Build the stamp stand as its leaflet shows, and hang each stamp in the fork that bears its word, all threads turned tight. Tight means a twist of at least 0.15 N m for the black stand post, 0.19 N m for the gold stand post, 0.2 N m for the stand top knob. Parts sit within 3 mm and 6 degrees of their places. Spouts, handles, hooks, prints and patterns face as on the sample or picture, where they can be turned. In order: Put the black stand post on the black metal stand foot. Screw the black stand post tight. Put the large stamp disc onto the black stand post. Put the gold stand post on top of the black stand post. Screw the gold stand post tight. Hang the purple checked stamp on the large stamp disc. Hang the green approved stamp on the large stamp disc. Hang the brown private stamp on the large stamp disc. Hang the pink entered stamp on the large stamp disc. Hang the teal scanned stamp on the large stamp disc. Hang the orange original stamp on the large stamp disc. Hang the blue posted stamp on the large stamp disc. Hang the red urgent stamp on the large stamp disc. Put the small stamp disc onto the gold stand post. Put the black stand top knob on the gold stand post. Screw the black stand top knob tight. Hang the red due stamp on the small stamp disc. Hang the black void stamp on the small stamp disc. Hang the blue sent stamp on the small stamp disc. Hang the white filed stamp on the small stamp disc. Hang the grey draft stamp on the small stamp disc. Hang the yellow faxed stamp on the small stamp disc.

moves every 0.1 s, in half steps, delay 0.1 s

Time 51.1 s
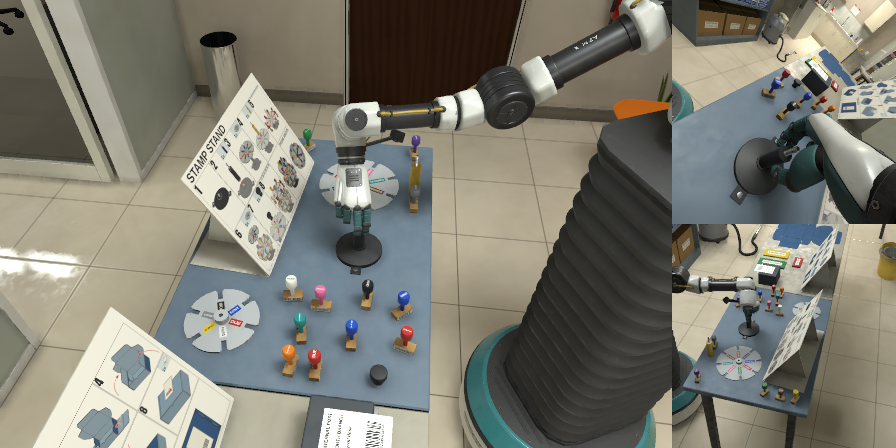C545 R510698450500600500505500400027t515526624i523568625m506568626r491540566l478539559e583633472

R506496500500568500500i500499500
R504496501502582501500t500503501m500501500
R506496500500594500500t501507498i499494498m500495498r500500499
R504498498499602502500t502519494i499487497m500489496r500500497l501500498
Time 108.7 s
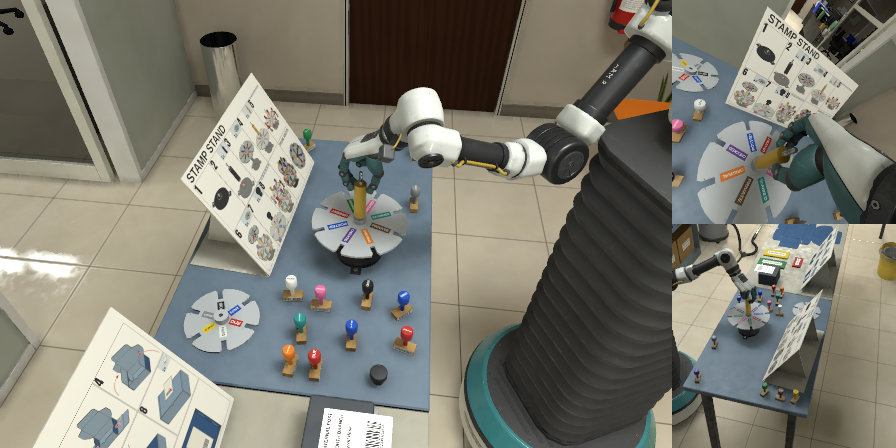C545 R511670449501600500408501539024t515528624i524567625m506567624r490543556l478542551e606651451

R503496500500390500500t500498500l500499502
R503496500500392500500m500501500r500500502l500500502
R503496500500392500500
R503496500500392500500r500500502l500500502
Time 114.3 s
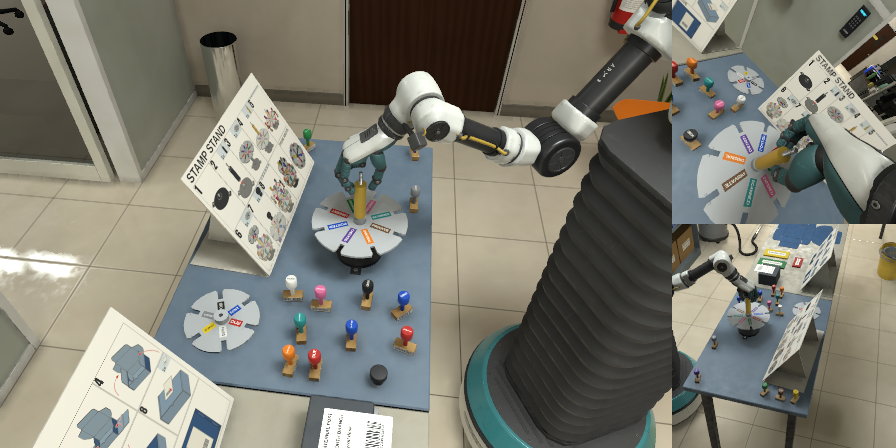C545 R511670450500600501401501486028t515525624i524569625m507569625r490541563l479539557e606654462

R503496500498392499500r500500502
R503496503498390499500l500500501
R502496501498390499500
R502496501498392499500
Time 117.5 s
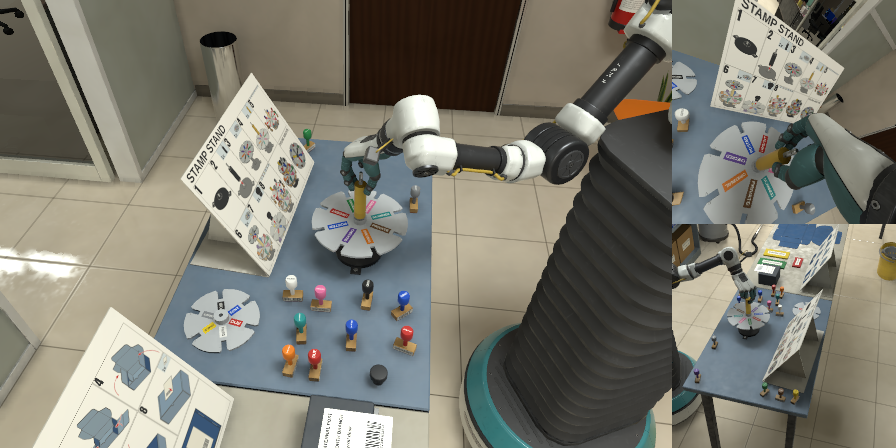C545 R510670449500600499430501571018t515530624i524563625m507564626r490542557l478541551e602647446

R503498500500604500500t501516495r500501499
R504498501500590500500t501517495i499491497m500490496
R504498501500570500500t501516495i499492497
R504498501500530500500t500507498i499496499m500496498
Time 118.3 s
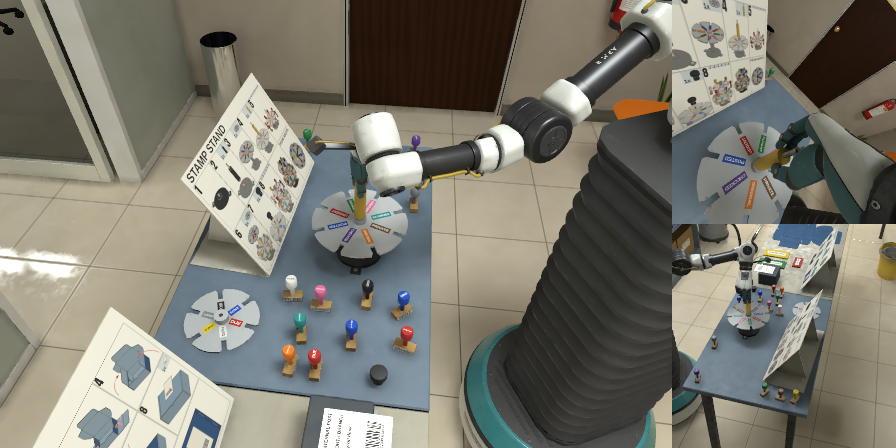C545 R510670449500600500490500600022t516528624i524565625m505565626r490543556l478541551e590633442

R504494498499394502500t500499500i500503500r500500501
R503496500500392503500r500499502l501498503
R503498500502392501500t499500500r500498506l500498505
R503496500502392501500r500499504
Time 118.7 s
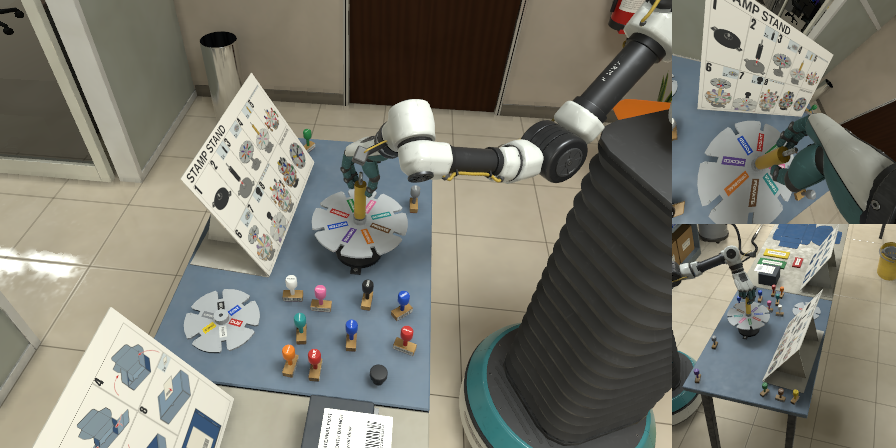C545 R511670449501600499428501569028t516526624i524569625m506569625r490542557l478541552e603647446

R504496501502392501500
R504496501502390501500t500499500r500500502l501500502
R503496500500392500500
R503496500500392500500r500500502
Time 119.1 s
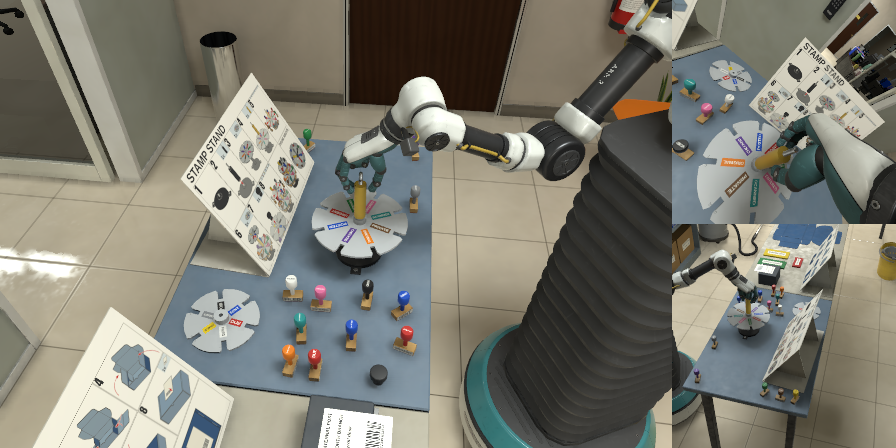C545 R511670450500600501400500502028t515526624i524569625m506569625r490541562l478539556e607654458

R502496501498392499500r500500502l500500502
R502496501498392499500r500500502
R502496501498392499500r500500502l500500502
R503496500498392499500
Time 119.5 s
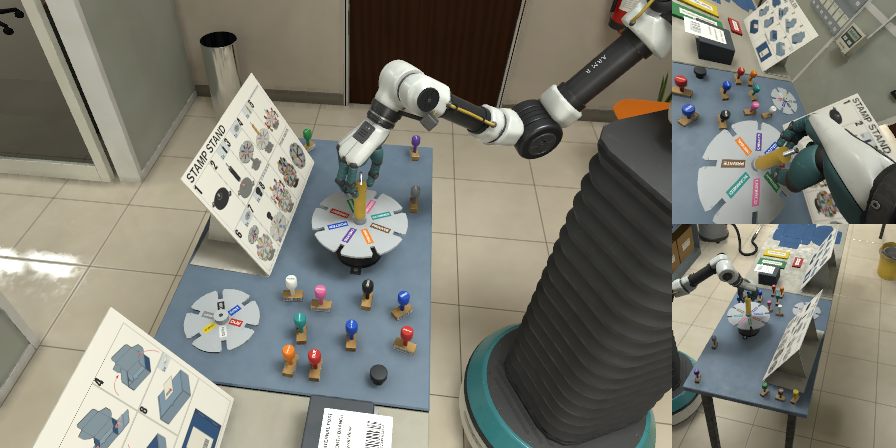C545 R510670450500600501425501434029t515525624i524569625m506569625r490541564l478539559e600651474

R502496501498392499500r500499501
R502494501498396499500
R502494501500404500500
R501494498500416500500
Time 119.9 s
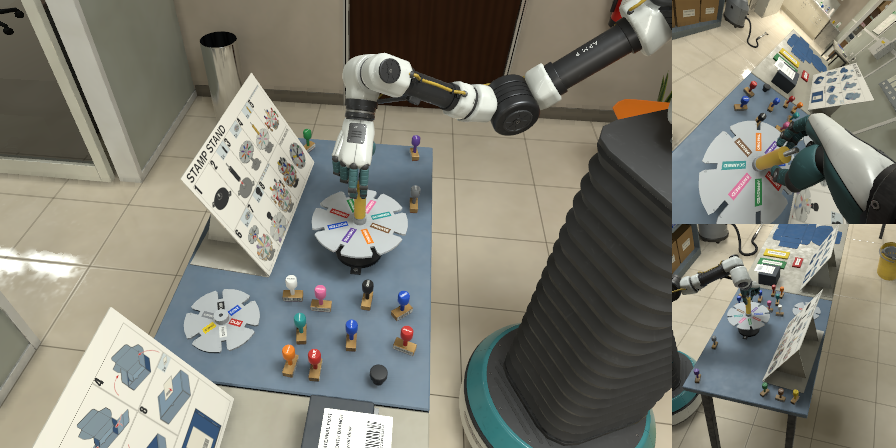C545 R510670450500600501488501401029t515525624i524569625m506569625r490540566l478539560e587638477

R503496497500430500500
R504496498500450500500
R506496500500474500500
hold
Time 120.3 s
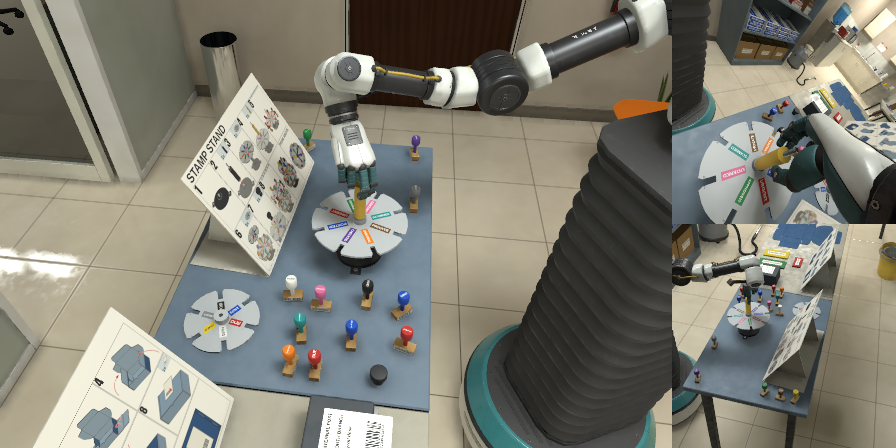C545 R510670450500600500536500407029t515525624i524569625m506569625r490540566l478539560e576622470

hold
hold
R504496498502520501500t500504500i500495500m501495500
R504496498502544501500
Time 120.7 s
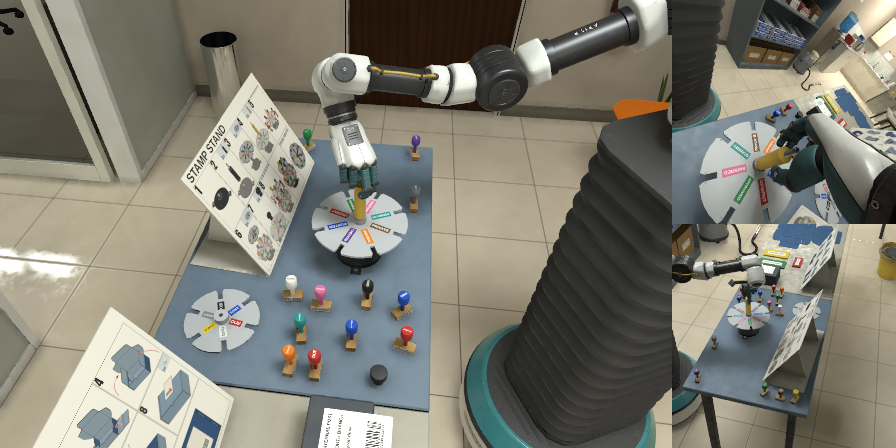C545 R510670450500600500540500408029t515525624i524569625m506569625r490540566l478539560e576620470

R506496500500566500500t500504500i500495500m500495500
R504496501499580502500t500504500i500499500m500500499
R503496500499592502500t501507498i499496499m500495498l501500499
R504498498500600500500t502518494i498490497m499489495r500500497l501500497
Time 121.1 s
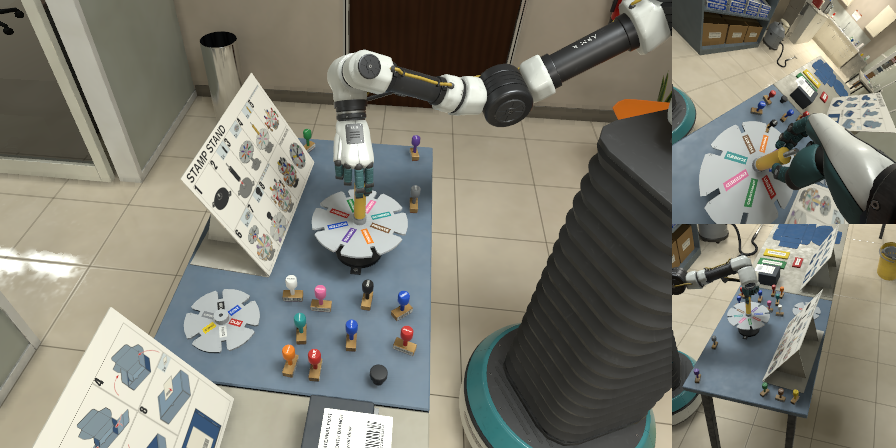C545 R510670450500600501501501400021t515529624i524565626m506566626r490540566l478539560e584635476

R503498497500606500500t503527489i497484494m499483493
R503496497500608500500t503527489i497484494m499483493r500500497l501500497
R503496497500608500500t503527488i497483494m499483493r500500497l500500498
R503496497500608500500r500500497l500500498
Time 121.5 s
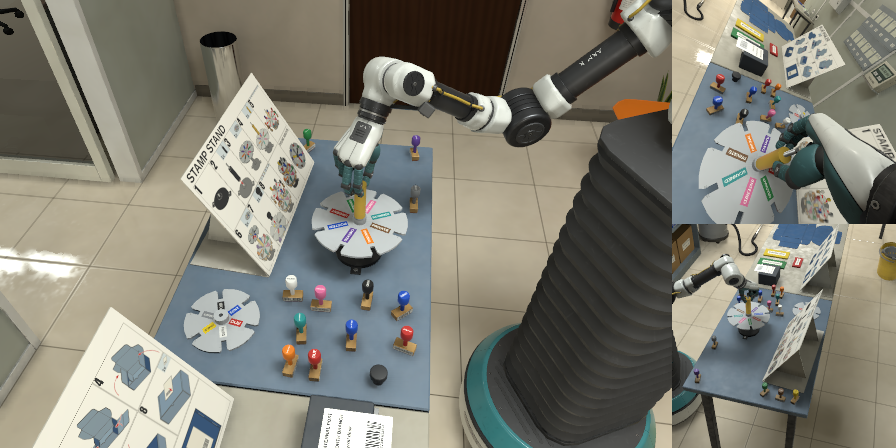C545 R511670450500600501436501423017t515532623i524564625m506565625r490540563l479539557e598649476

R501496498500610500500r500500497l500500498
R503496500500610500500t503527489i498484495r500501497l500501498
R503496500502608501500t502526490i498485495m501485494l500501498
R503496500503608500500t502525490i498486495m501486494r500501498l500501498
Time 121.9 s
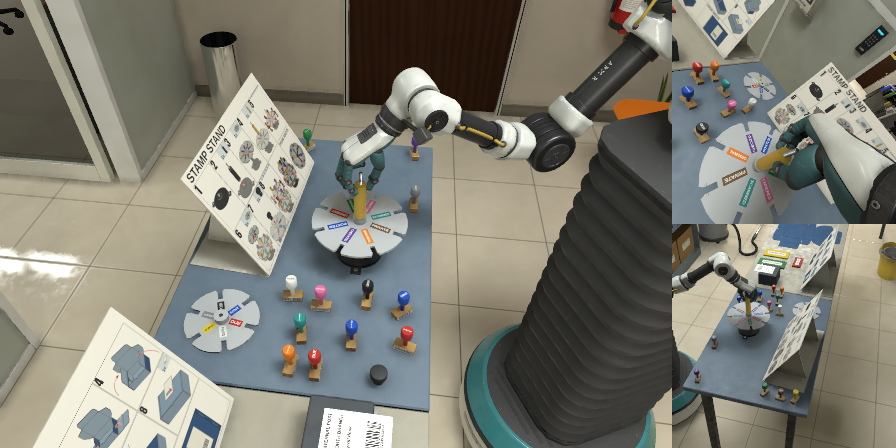C545 R511670449501600499401501487017t515532623i523563625m505564625r490540559l479540554e606654462

R503496500503610500500t501523491i498487495m500487495l500501498
R503496500501610498500t501521493i498488496m499488495r500501499
R503496500501608498500t501519494i498489497m499489496r499501499l500501499
R502496501501610498500r499501499
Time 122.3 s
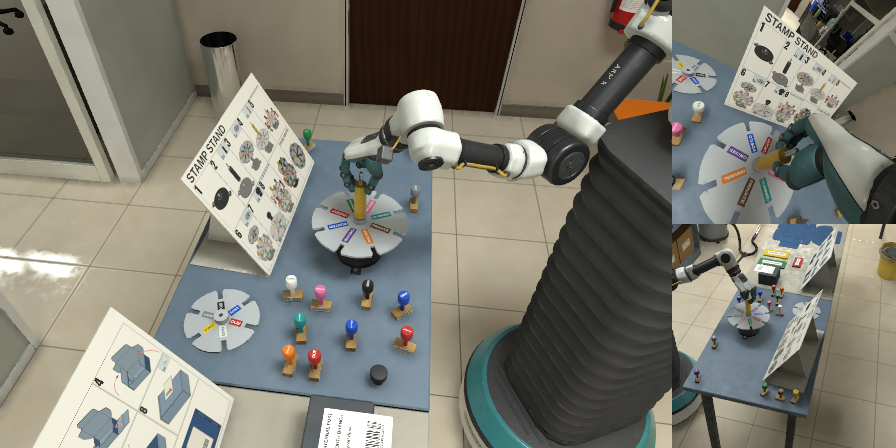C545 R510670449500600499418501557017t515531623i524563625m506565625r490541557l478541551e605649448

R502498501501606498500t501518494i498490497r500501499
R503498500500602500500t501517494m500490496r500502499
R504496501500588500500t501518494i499491497
R504496501500570500500t501517495m500491497
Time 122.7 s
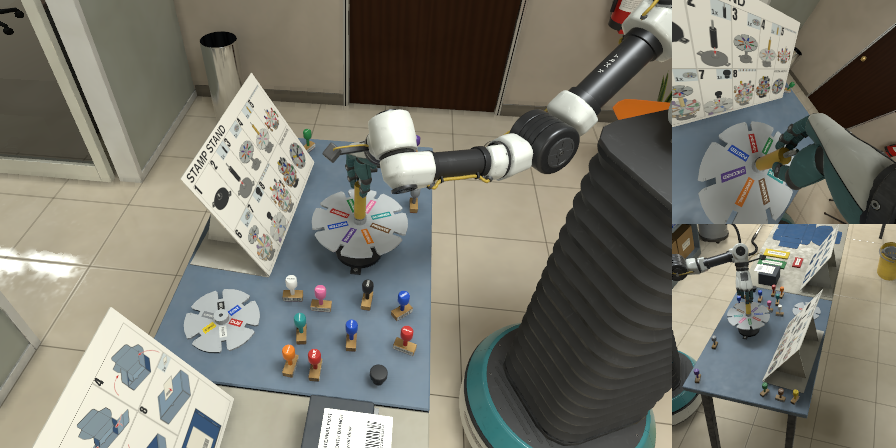C545 R510670449500600499477501597018t515531624i523563625m506564625r490542556l478542551e593636443

R504496501500530500500t500508498i499496499m500496499r500499500
R506496500500486500500t500499500i499501500m500501500
R506498500500444500500t500498500i499503500m500503500
R504498498500416500500t500497500i500504500m500504500
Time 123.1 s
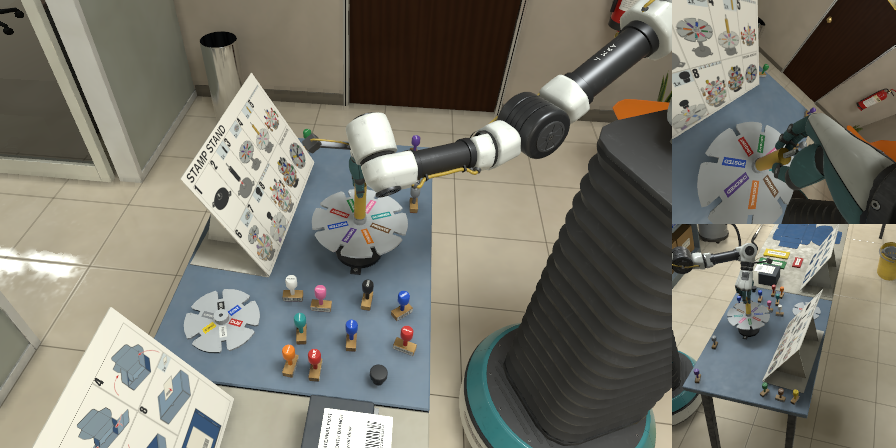C545 R510670449500600500501500600020t515529624i524563626m506565626r490542556l478542551e588629442

R504498498500400500500i500503500
R504496498502392501500
R504496498500392503500t500499500i500502500r500499502l500499501
R503496500500392503500r500498506l501498505
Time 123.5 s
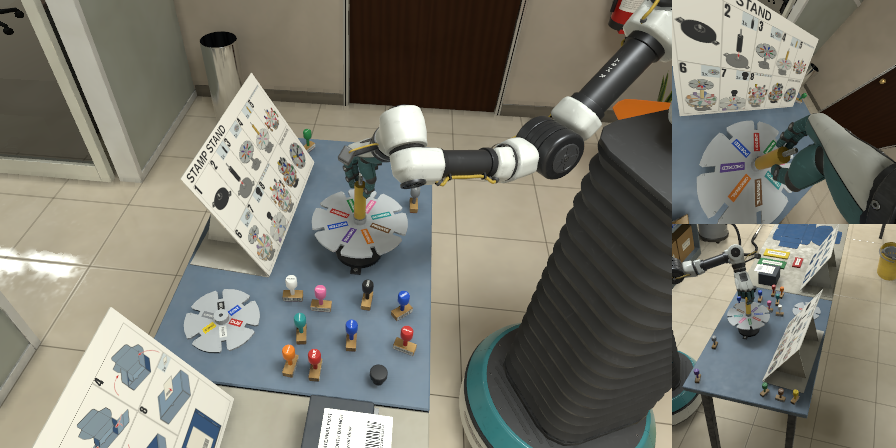C545 R510670449501600500442501582026t515526624i524568626m506568626r490542556l478542551e600644445

R502496501502392501500t500499500r500499505l500499504
R503496503502392501500l501498504
R504496501500390500500r500500502l501498503
R503496500500392500500r500500502l501499503
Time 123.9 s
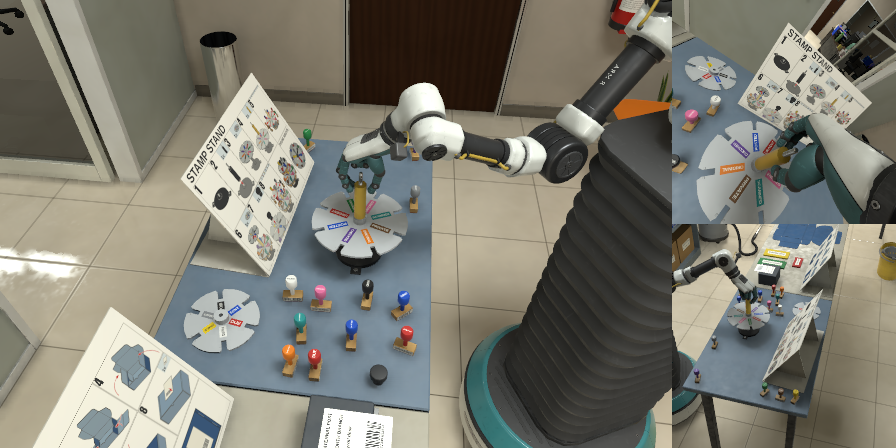C545 R510670450500600500402500521028t515526624i524569626m506569626r490541561l478540555e607653454

R503496500500392500500r500500502
R503498500500392500500r500500502
R503496500498390499500r500500502l500500501
R503496500498392499500r500500502
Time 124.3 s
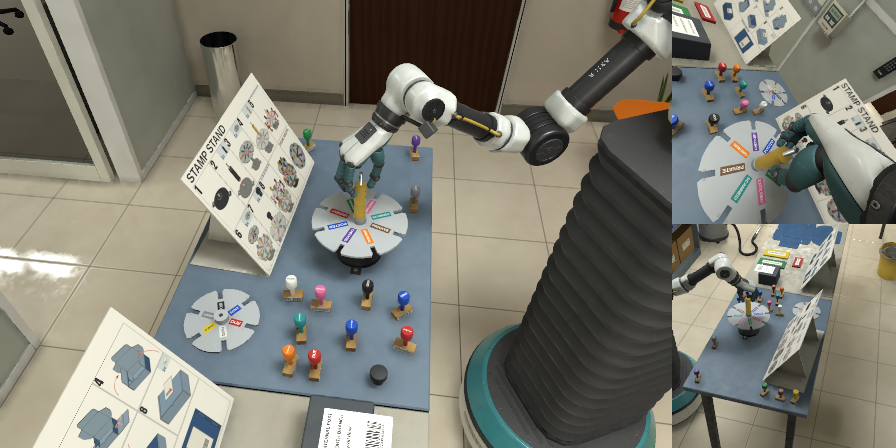C545 R510670450500600501414500449028t515526624i524569626m506569626r490541564l479539558e602653471

R502496501498392499500
R502496501498392499500
R502494501498398499500
R502494501500404500500
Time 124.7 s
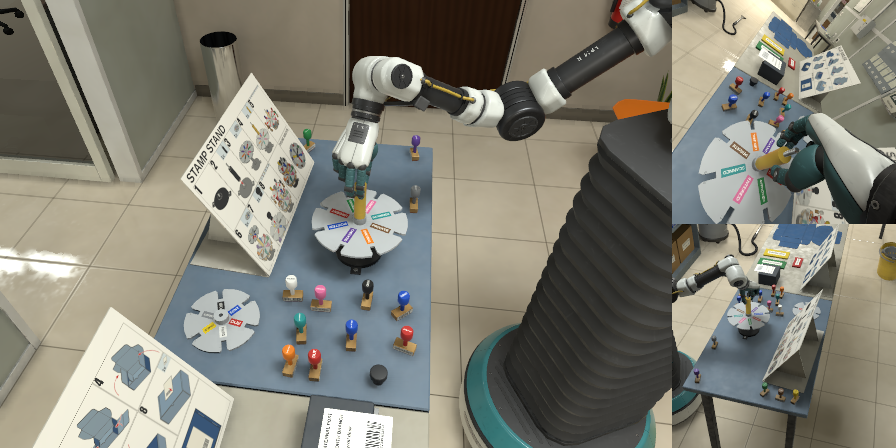C545 R510670450500600501471501404028t515526624i524569626m506569626r490540566l479539559e591642478

R503496500500416500500
R503494497500430500500
R504494498500450500500
R504494498500474500500
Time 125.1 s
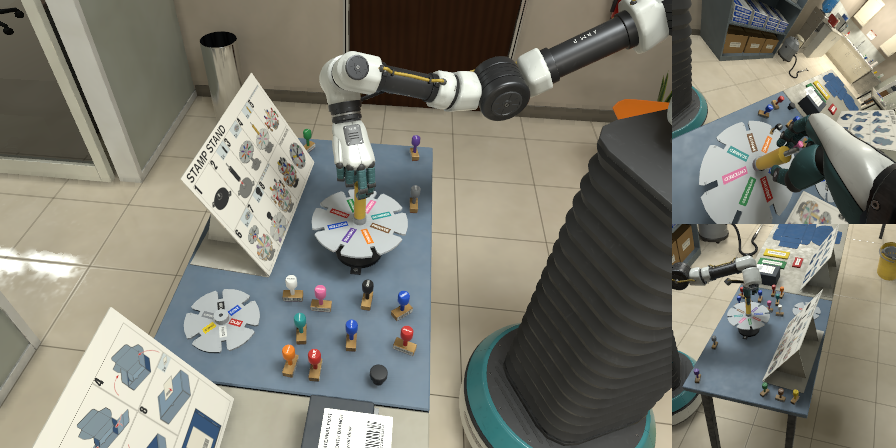C545 R510670450500600500528500404028t515526624i524569626m506569626r490540566l479539559e578626472

hold
hold
R506496500502500501500
hold
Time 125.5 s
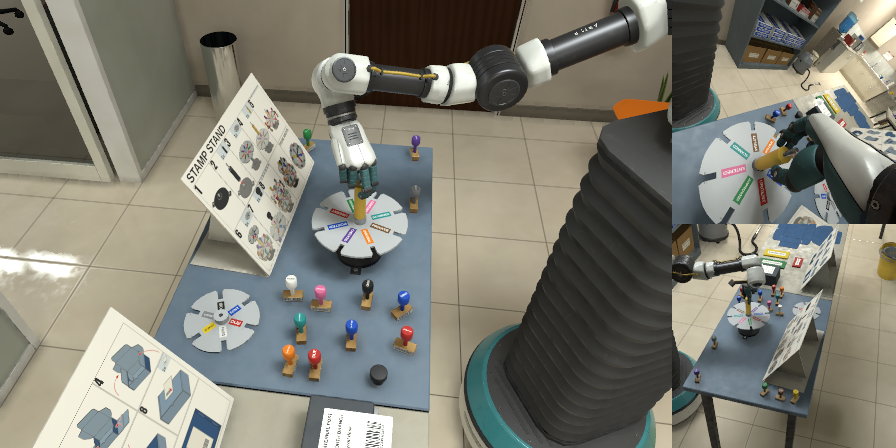C545 R510670450500600500539500408028t515526624i524569626m506569626r490540566l479539559e576620470

R504498498
hold
hold
R503494500500520500500t500504501i500495500m500495500
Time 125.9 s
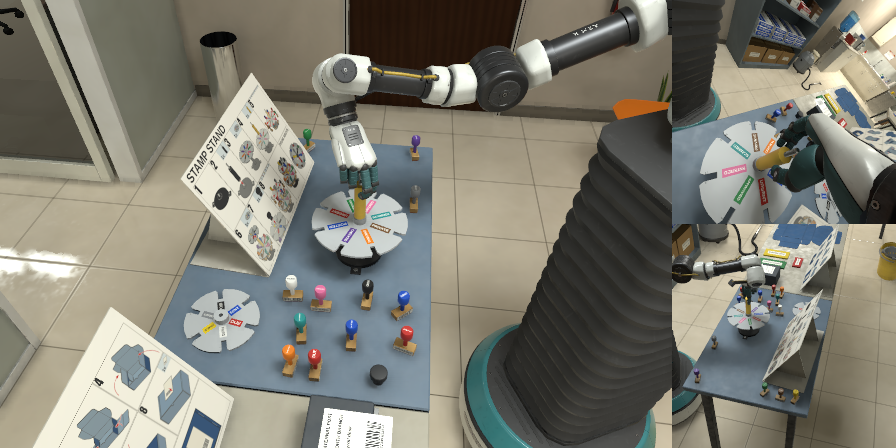C545 R510670450500600500540500408028t515526624i524569626m506569626r490540566l479539559e576621470

R503496500500544500500i500494500m500494500
R506498500500566500500t500505500i500494500
R506496500500580500500t500504499i500498499m500498499
R504496501500592500500t501511496i499495498m500494497r500500498l500501498
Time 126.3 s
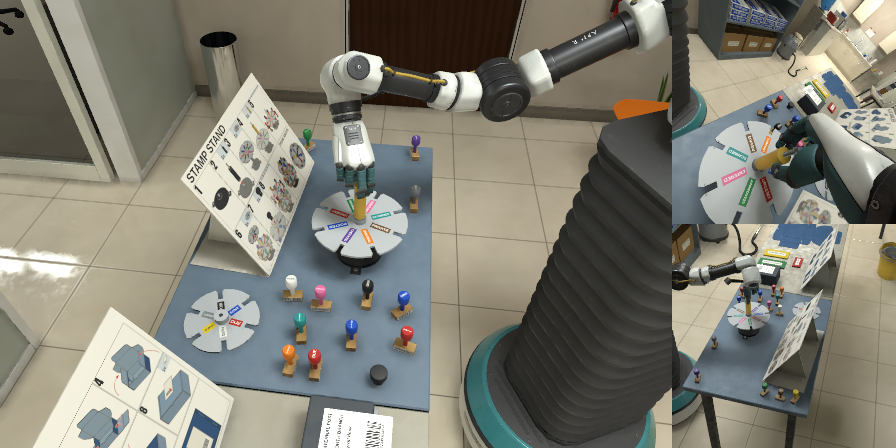C545 R510670450500600501516501401021t515529625i524565626m506565626r490540566l479539559e581630474

R503498500499602502500t502517494i499492497m500490495r500500497l501500497
R504496498499606502500t503520493i498490497m499488495r500500497l501501497
R505496497500608500500t503526489i497486495m499484493r500500497l501501497
R503496497500610500500t503527489i497485495r500500497
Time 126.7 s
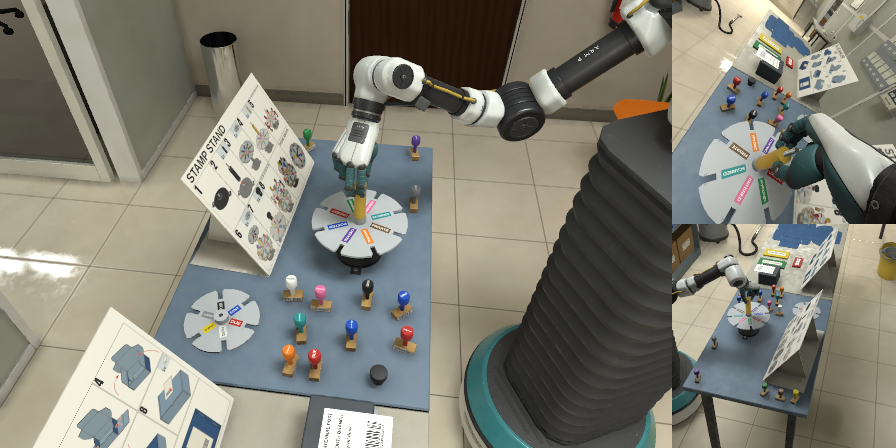C545 R510670450500600500451500413018t515531624i524564625m506565625r490540563l479539556e595646478

R503496497500610500500t504528488i498484494m499483492r500500497l500500498
R503496497500608500500r500500497l500500498
R501496498501608498500t503527489i497485495m500484493l500500498
R501496498503610500500t503526489r500501497l500501498
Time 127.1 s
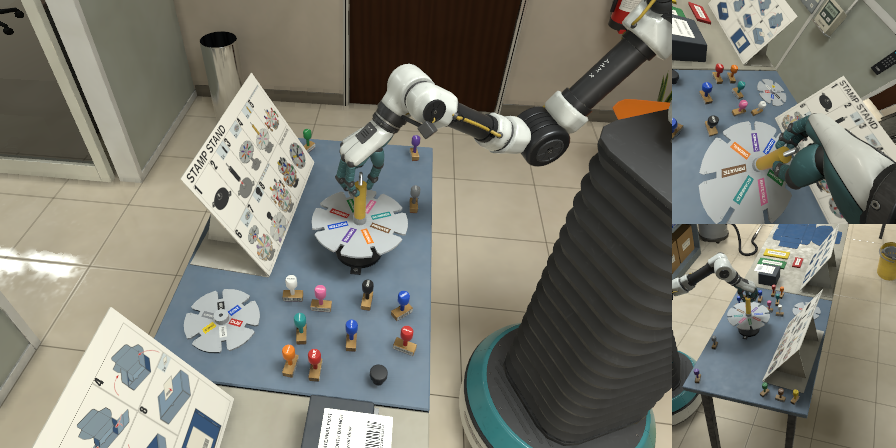C545 R511670449500600499405500469017t515532624i524564625m505564625r490540559l479540553e605654466

R501496498503608500500t503525490i497486495m500486494
R501496498503608500500t502523491i498487496m500487495
R501496498501608498500t502522492r499501499l500501499
R501496498501610498500
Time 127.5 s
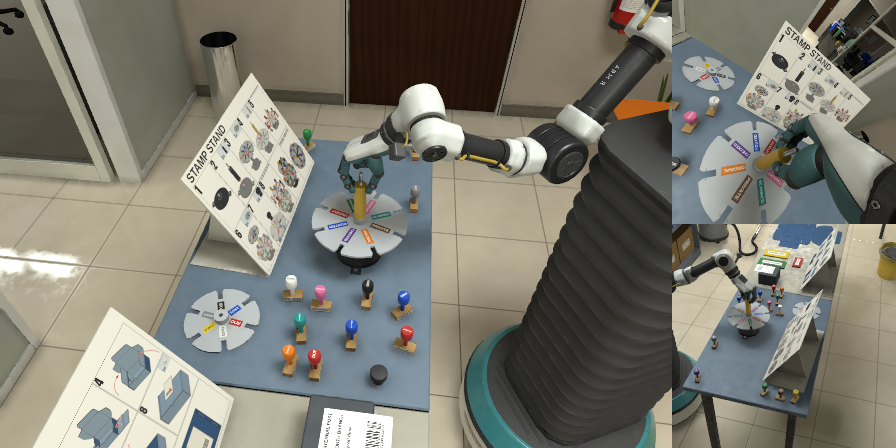C545 R510670449501600499409501541017t516532624i524564625m506564625r490541557l479541551e606651451

R500496500502610501500t502521493i498488496m499488495r499502499
R502496501502606501500t501520493i498489496
R503496500500602500500t501519494i498490497m500489496
R502496501500588500500
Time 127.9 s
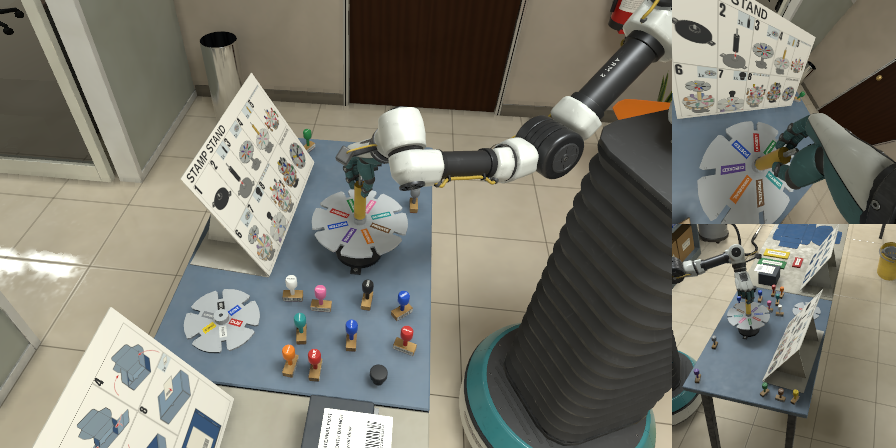C545 R510670449500600500461500592017t515531624i524563625m506564625r490543556l478542551e596640443

R503496500500570500500t502518494i498491497m500490496
R504496501500530500500t501509498i499496499m499495498
R504496501500486500500t501500500i500501500m499500500
R506496500500444500500t500498500i500503500m500503500
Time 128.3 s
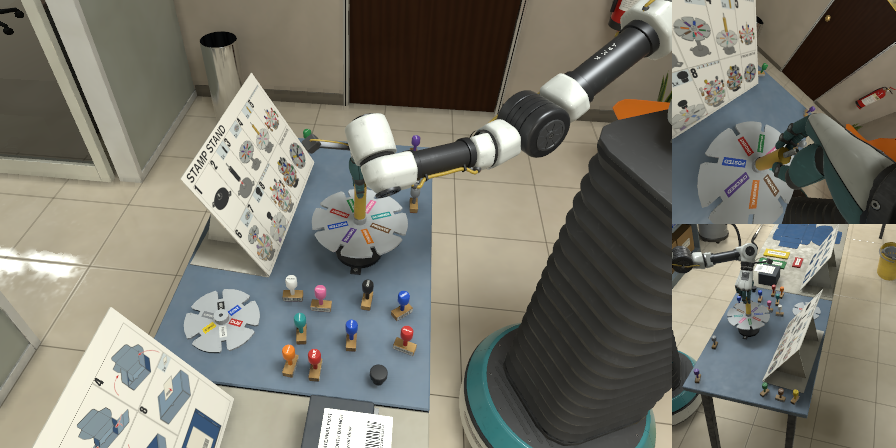C545 R510670449500600500506500600018t515530624i524563625m506564625r490543556l478542551e587627442

R504496498500416500500t500497500i500504500m500505500
R504498498500400500500i500503500
R504498498502394501500i500501500m500501500
R504498498502392501500t500498500i500501500r500499502l500499501
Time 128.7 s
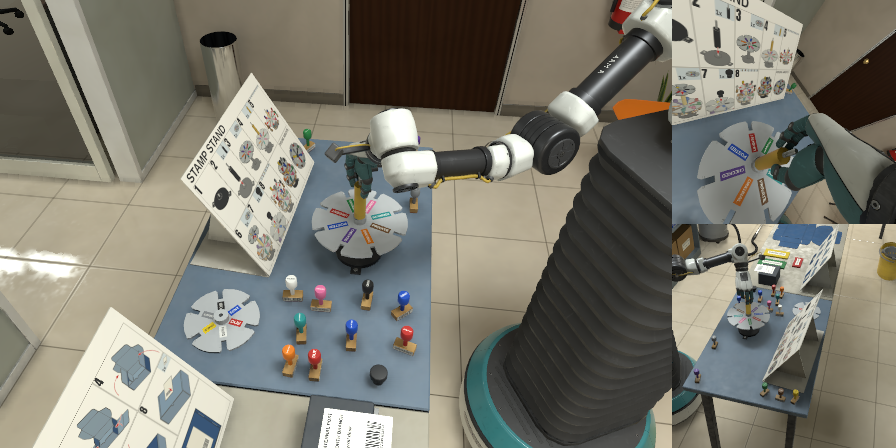C545 R510670449501600499458501591026t515527624i524567625m505568625r490543556l478542551e597641444

R504496501502392501500m501500500r500498506l501498505
R504496501499392502500r500499504l500499504
R504496501499392502500r501497504l501499506
R503496500502390501500r501498504
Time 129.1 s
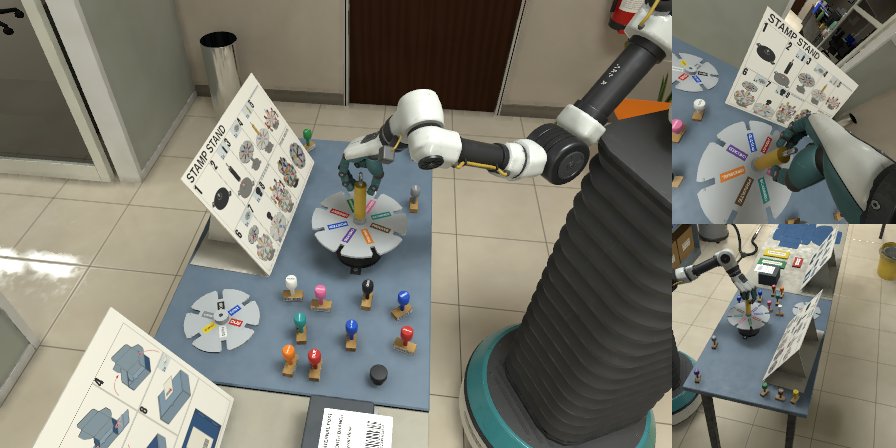C545 R511670449501600500408501539028t515525624i524568625m506568625r490541560l478540554e606652451

R503496500502392501500l501499503
R503496500500392500500r500500502l500500502
R503498500498392499500r499500502l500500501
R502496501498390499500r499501501
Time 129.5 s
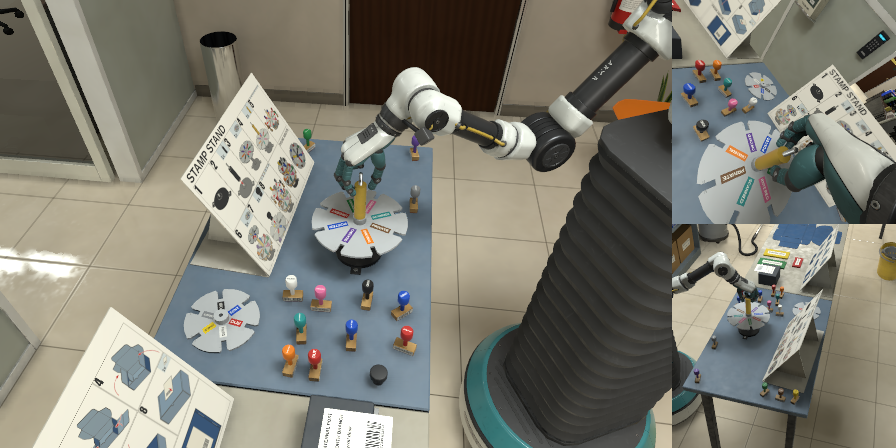C545 R511670450500600501406500466028t515525624i524568625m506569625r491539564l479539559e605654467

R502496501498390499500r500501501
R502496501500390500500
R503496500500392500500
R503496500498398499500
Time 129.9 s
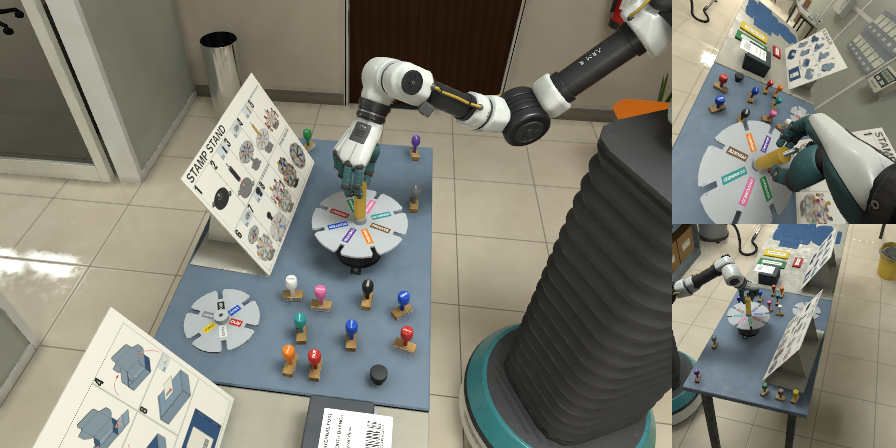C545 R510670450499600501454500411028t515525624i524568625m506569625r490540566l479539559e594646478

R500494500498404499500
R500496500500416500500
R501494498500430500500
R504494498500450500500
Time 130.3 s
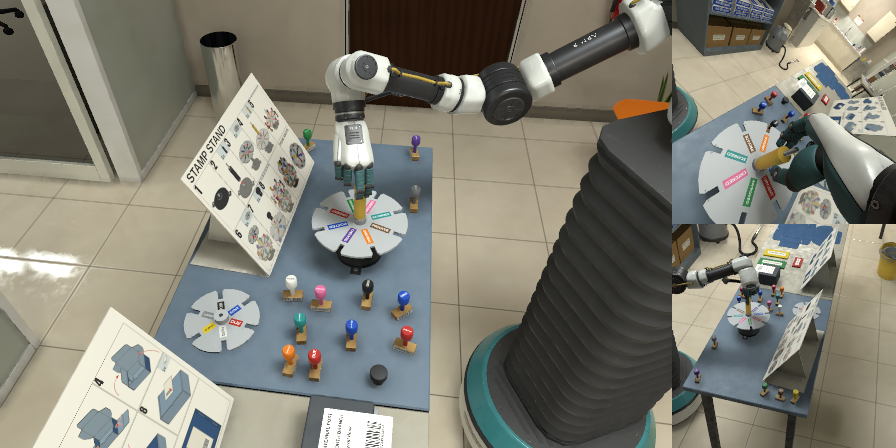C545 R510670450500600500518500402028t515525624i524568625m506569625r490540566l479539559e581630474

R506494500500474500500
R506496500502492501500
hold
hold
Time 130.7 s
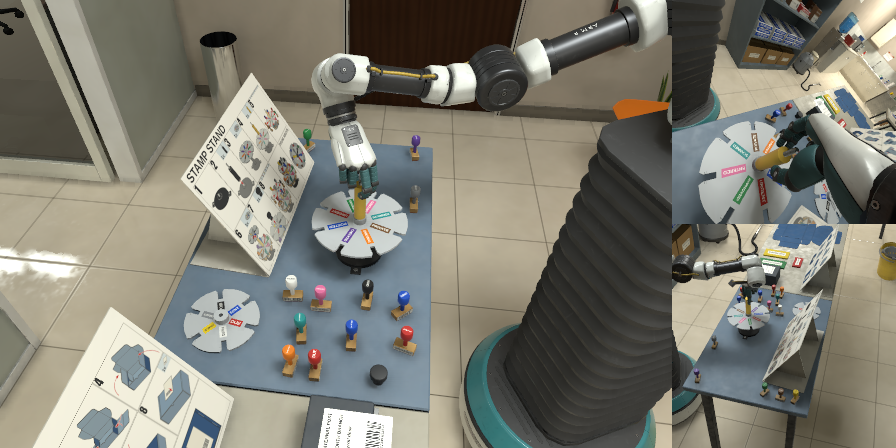C545 R510670450500600500540500408028t515525624i524568625m506569625r490540566l479539559e576620470

R504498498500522500500t500505500i500496500m500495500
R504498498500544500500
R506498500500566500500t500505500i500496500m500495500
R504494501500578500500t500505499i499498500m500497499
